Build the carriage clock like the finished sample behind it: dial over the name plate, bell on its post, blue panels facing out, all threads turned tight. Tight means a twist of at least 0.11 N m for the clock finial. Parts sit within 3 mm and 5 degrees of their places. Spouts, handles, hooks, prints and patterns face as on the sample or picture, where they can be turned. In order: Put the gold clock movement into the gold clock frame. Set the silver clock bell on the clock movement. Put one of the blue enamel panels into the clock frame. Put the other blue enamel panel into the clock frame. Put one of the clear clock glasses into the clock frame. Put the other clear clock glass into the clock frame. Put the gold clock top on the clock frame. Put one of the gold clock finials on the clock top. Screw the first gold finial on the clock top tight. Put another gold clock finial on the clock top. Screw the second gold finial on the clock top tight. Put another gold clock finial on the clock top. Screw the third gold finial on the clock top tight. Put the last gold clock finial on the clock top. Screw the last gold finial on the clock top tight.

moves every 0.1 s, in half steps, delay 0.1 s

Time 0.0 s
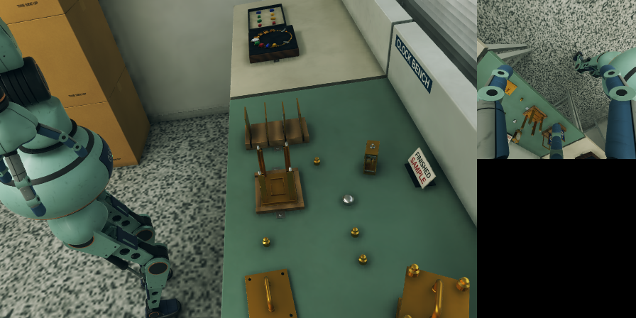C543 R394602356500600499466501594142t500418647i571541647m429541647e355510428

hold
B502498500
B507494500
B514488500
B522482500
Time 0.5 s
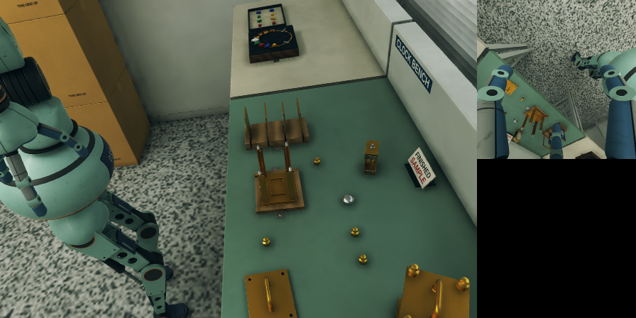C543 R397602354501600499466501594142t500418647i571541647m429541647e359510427

B528476500
B533471500
B537468500
B540466501
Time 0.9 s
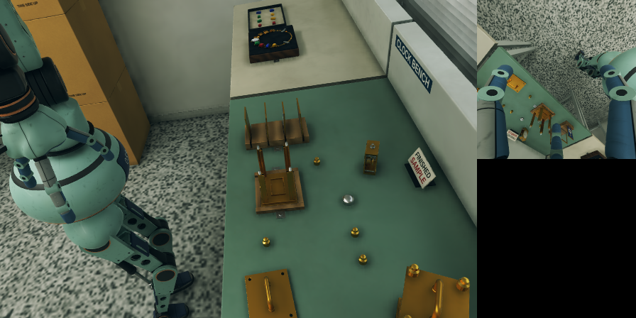C543 R414602348500600499466501594142t500418647i571541647m429541647e376510420

B541465501
B540466500
B539466500
B537468500
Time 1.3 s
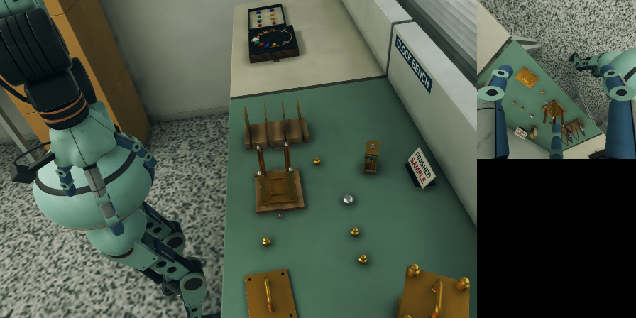C543 R437602340500600499466501594142t500418647i571541647m429541647e398510412

B534471500
B529475500
B523481500
B517486500
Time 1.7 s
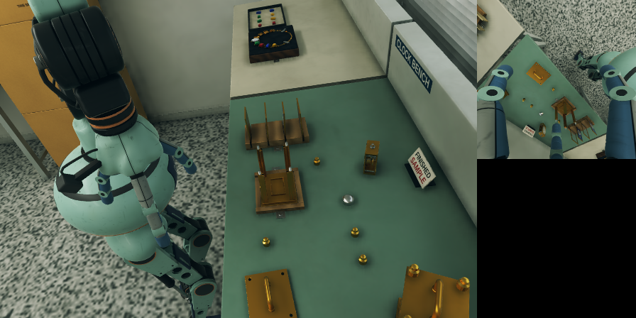C543 R453602334500600500466500594142t500418647i571541647m429541647e414510406

B509492500
hold
hold
hold
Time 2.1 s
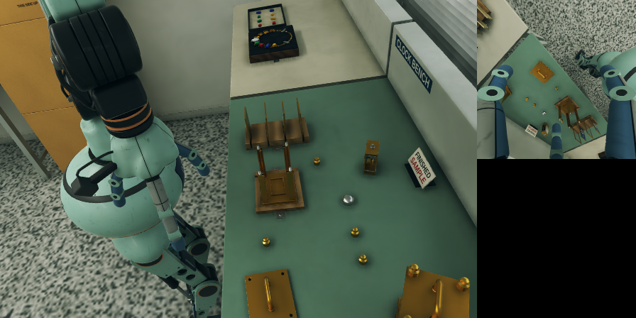C543 R455602333500600500466500594142t500418647i571541647m429541647e417510405

hold
hold
hold
hold
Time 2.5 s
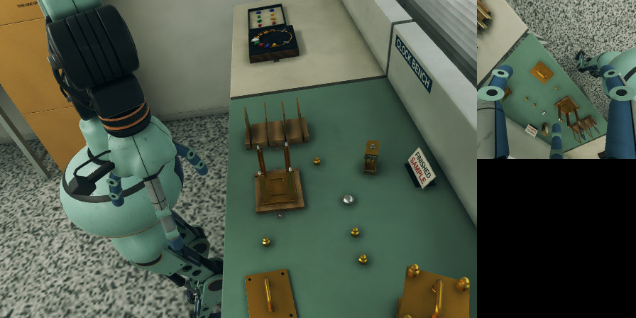C543 R455602333500600499466501594142t500418647i571541647m429541647e417510405

R515508514500504500500t500503500i497498500m503498500
R536516530500506500500t500512500i490494500m510494500
R559526547500510500500i490494500m510494500
R573534560500514500500t500510499i491495499m509495499
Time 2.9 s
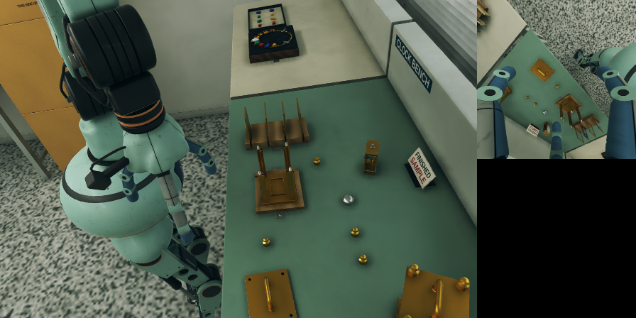C543 R462605339500600499470501595128t500428647i562536647m438536647e418510406

R583538568500516500500t500507499i491495499m509495499
R586540570499516498500t500506500i490495500m510495500
R585542571501516497500t500506500i489494500m511494500
R587542572502516499500t500506500i489494500m511494500
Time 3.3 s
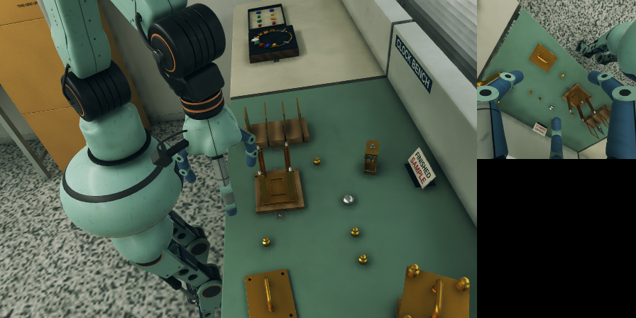C543 R480614354500600499482501598106t500436647i551530647m449530647e425511408

R586540570502514499500t500507500i490494500m510494500
R589542571502516499500t500508500i490494500m510494500
R586544570501516497500t500508500i490494500m510494500
R586544570499516498500t500509500i490494500m510494500
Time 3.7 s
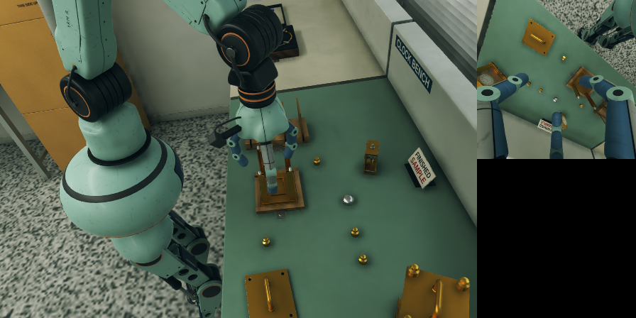C543 R499623370499600500494500600081t500445646i539523647m461523647e436515408

R585542569499516498500t500509500i496497500m504497500
R586544570502516499500t500511500i496498500m504498500
R585544569502516499500t500512500i498499500m502499500
R586546570501516497500t500505499i491495498m509495498
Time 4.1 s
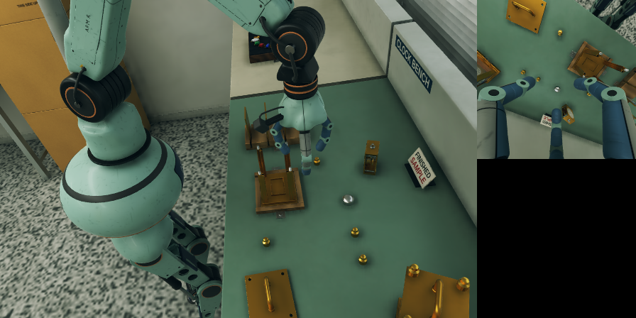C543 R518632385499600499506501600064t500458646i534520647m466519647e450522410

R586546570501514497500t500503500i499499500m501499500
R585546569501514497500t500507499i491495498m509495498
R584548567501516497500t500502501i503502501m497502501
R584548567501516497500
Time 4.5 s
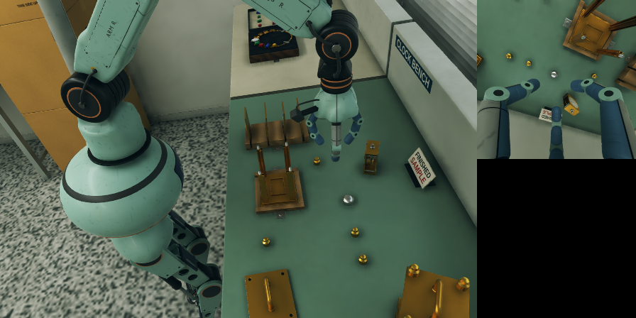C543 R536643401499600499517501599050t500464646i528516646m472516646e465533415

R584550567502516499500
R583552565502514499500
R579556561501514497500
R568554555501512497500
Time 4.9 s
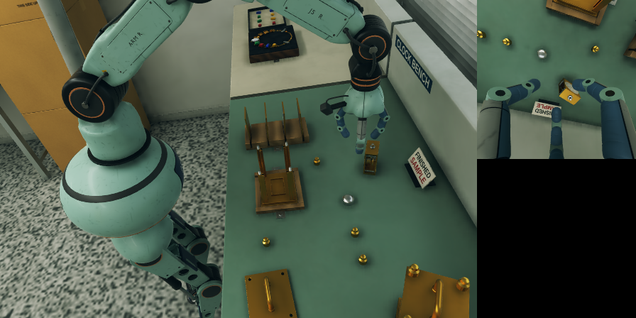C543 R554654415499600500528500596059t500462647i532519647m468519647e478550421

R549546537499508498500
R531540522499506498500
R514528508
R504518502
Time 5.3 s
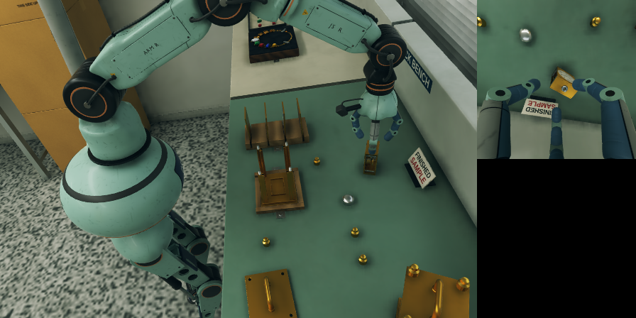C543 R561663421499600499533501595059t500462647i532519647m468519647e484560423

hold
R499502498
hold
hold
hold
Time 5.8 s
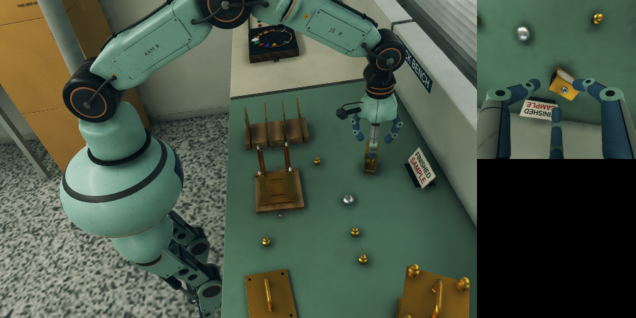C543 R561664421500600500533500595059t500462647i532519647m468519647e484561423

R501516506502504499500
R502534512502506499500
R500544509
R500544504
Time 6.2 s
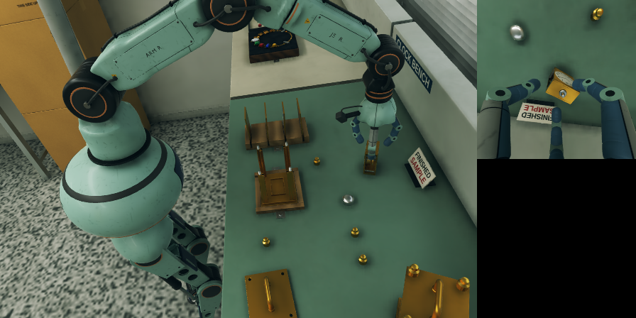C543 R561670423500600500535500594059t500462647i532519647m468519647e486564424

R498532501
R500518500
R500506500500500500500
hold
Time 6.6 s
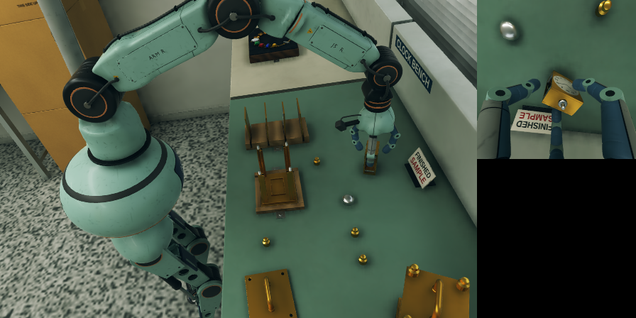C543 R561674423500600500535500594059t500462647i532519647m468519647e487567424

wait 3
Rt500506500i496497500m504497500
hold
Rt500506500i496497500m504497500
Rt500506500i495498500m505498500
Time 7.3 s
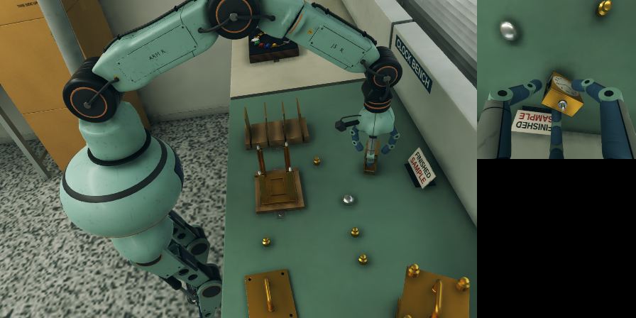C543 R561674423500600500535500594051t500467647i529517647m471517647e487567424

Rt500506500i495498500m505498500
Rt500506500i495498500m505498500
Rt500506500i496497500m504497500
Rt500506500i496497500m504497500
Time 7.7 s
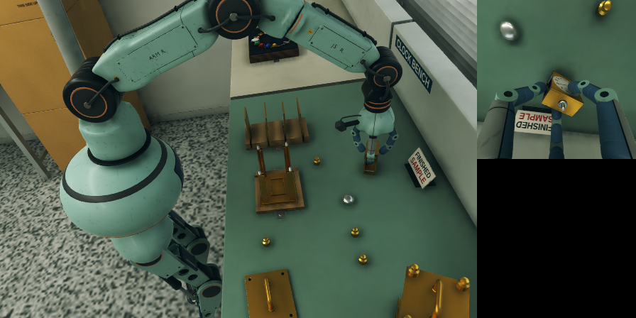C543 R561674423500600500535500594039t500474647i524514647m476514647e487567424

Rt500506500i496497500m504497500
Rt500504498i495497498m505497498
Rt500512494i485492493m515492493
Rt500519490i476487486m524487486
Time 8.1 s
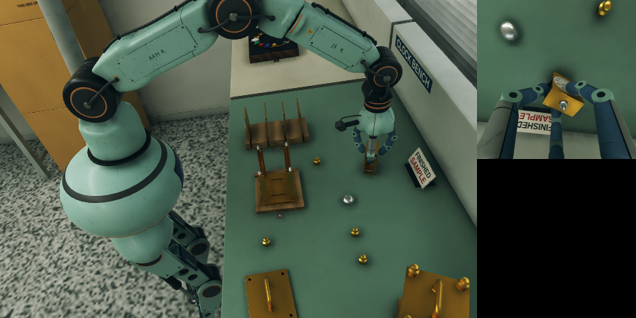C543 R561674423500600500535500594033t500478647i522512647m478512647e487567424

R500492500t500521489i473486484m527486484
R500478500t500518491
R499454498t500513493i473489485m527489485
R495426499t500510495i472489484
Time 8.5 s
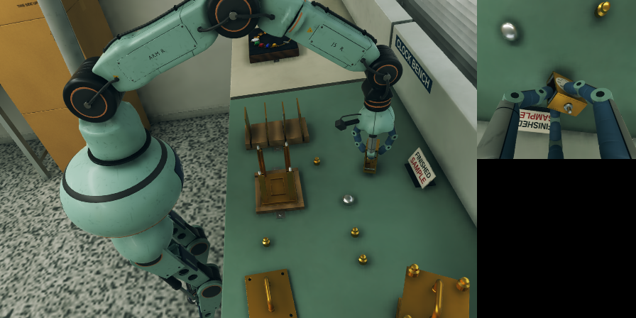C543 R561671423500600500535500594023t500486643i521509645m479509645e486564424

R485406497500498500500t500509495i472490484m528490484
R476396495501496502500m528491484
R463392491503494501500
R453396490503492501500t500509496i471491484m529492484
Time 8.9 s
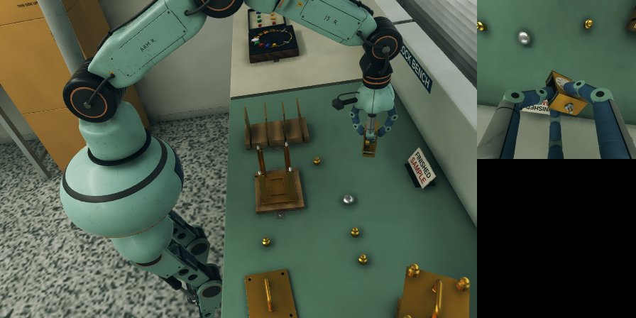C543 R557651422500600501533499594023t500486643i521509645m479509645e478548423

R445402488503492501500
R437408486503490501500
R427416484503488501500t500508496i470492483m530492483
R418424482503488501500
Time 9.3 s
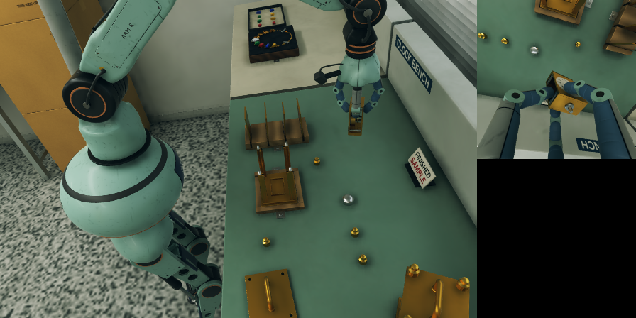C543 R545631419501600503527497596023t500486643i521509645m479509645e463531422

R408432481503486501500i471492484
R403446479504484502500t500507497i471493485m530493484
R399466477504484502500i471493484
R395486477504484502500t500506497
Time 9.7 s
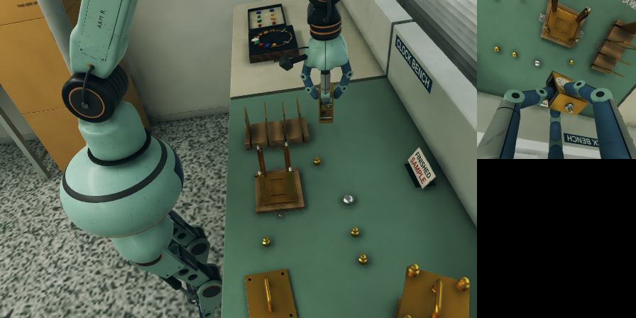C543 R525618415501600505516495599024t500486643i521510645m479510645e444517421

R399514480504484500500m530493484
R406544480504486500500m530494484
R424570484503488501500t500505498i470493484
R445590488501490502500i470494484
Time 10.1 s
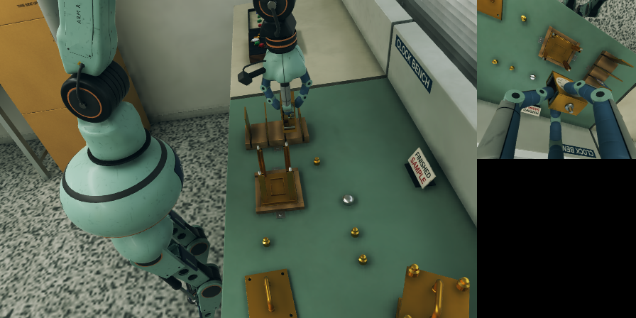C543 R504624410501600508505492600024t500486643i521510645m479510645e434513420

R466602492501494502500t500504498m530494484
R479608496
R490606499500498500500t500504498m530495484
R496596500i470495484
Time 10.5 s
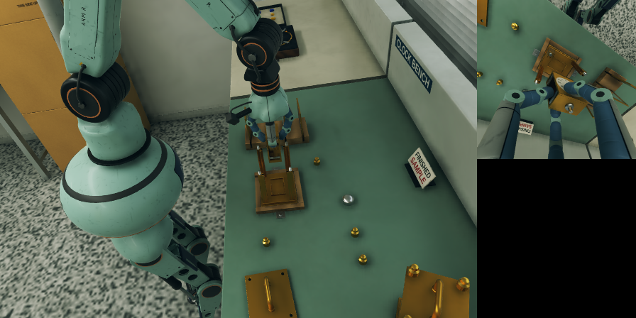C543 R497647409500600508501492600024t500486643i521510645m479510645e445518417

R497580499t500503499
R498558501i469495484
R500534500t500502499i469495483
R500520500m531495483
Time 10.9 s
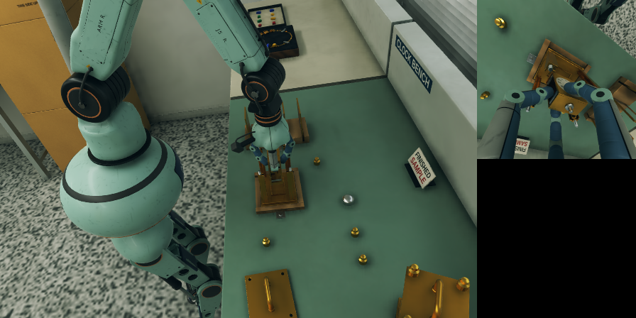C543 R497663409500600508501492600024t500486644i521510645m479510645e455525415

R500510500
hold
hold
hold
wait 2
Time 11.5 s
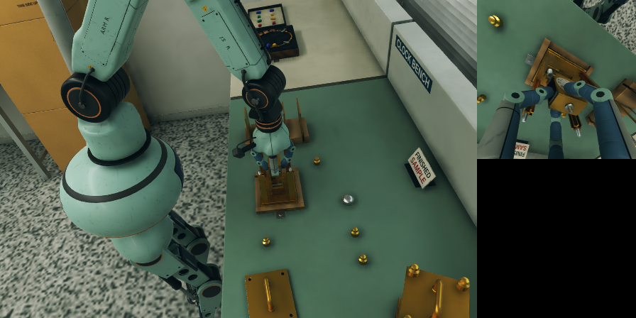C543 R497665409500600508501492600024t500486644i521510645m479510645e456526415

R497508495509500500500t500502500
R497516490515500498500
R497522490513500499500
R500520496
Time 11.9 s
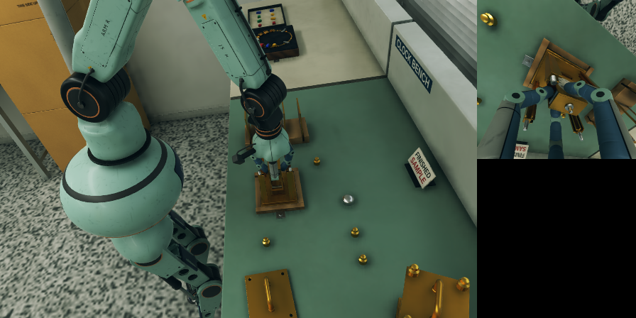C543 R496668407501599515500485599024t500486644i521510645m479510645e459529411

R500516500502500499500
R500508500
R497504499
hold
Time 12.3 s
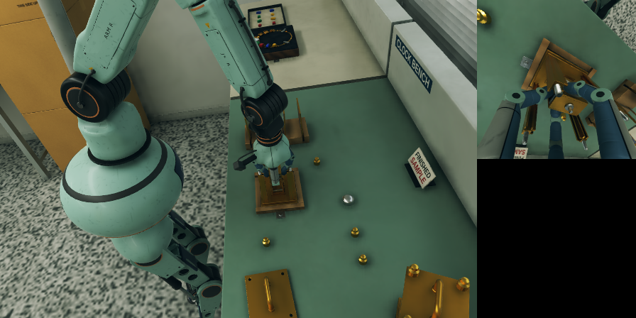C543 R496671407501599516500484599024t500486644i521510645m479510645e461530410

Rt500502499
hold
R500498500
hold
Rt500501499
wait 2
R500500500
hold
R500500500
hold
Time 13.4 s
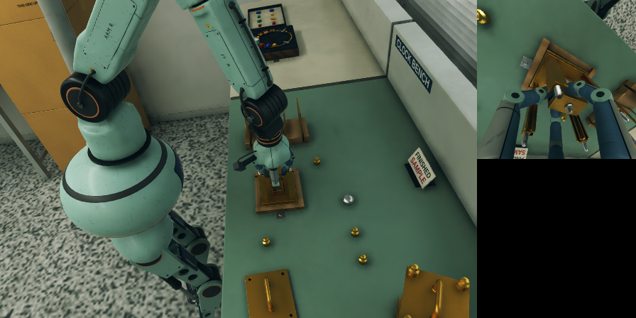C543 R496671407501599516500484599025t500485644i521510645m479510645e461530410

Rt500501500
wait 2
R500502500i485495493m515495493
Rt500500499i499500500m501500500
Rt500498500i502501500m499501500
Rt500496500i503502500m497503500
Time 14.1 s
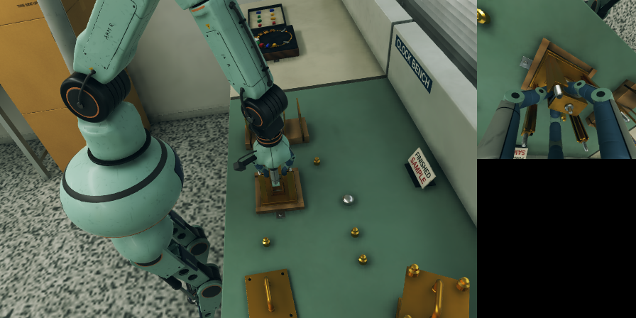C543 R496671408501599516500484599027t500485644i522511646m477510646e461531410

Rt500486501i509506500m492506500
Rt500484502i511508501m490508501
Rt500487502i506505501m493506501
Rt500493502i501502501m498502501
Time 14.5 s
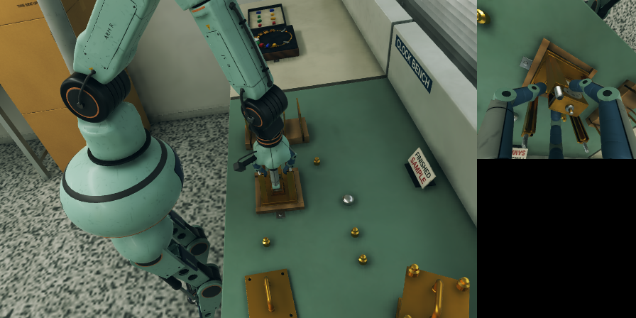C543 R496671407501599516500484599052t500469646i531517646m469517646e461531410

Rt500497501m501500500
Rt500498500i499500500
R500488500
R500466500
R500440500
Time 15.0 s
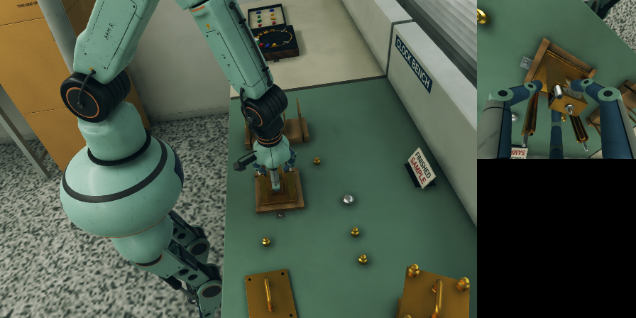C543 R496669407501599516500484599053t500466646i530517647m470517647e458528410

R503414498500502500500
R516408496498506501500
R533424493498512504500
R553460488496518505500
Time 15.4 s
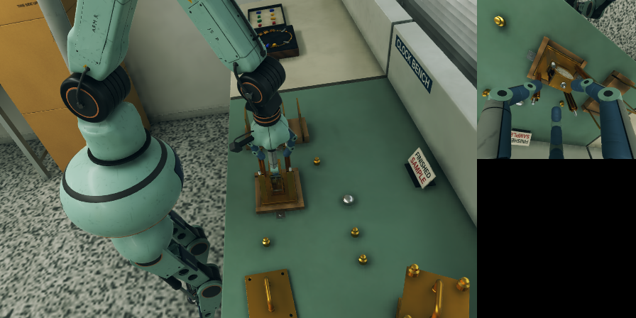C543 R498652407501599515504485599053t500466646i530517647m470517647e448520414

R578496483493526504500
R590528481491532505500
R597550479489534504500
R593566481490534503500
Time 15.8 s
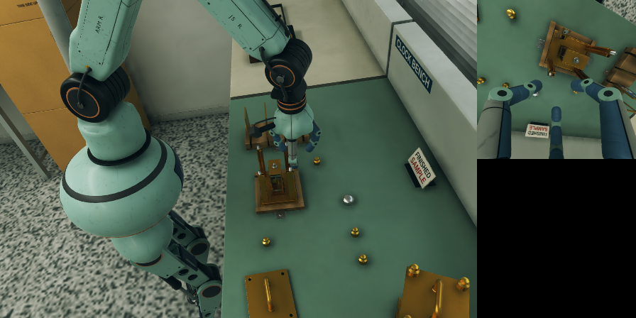C543 R515652403500600510524491597053t500466646i530517647m470517647e460529413

R589576482491534500500
R581580481491530500500
R574578485490526499500
R558568488492520498500
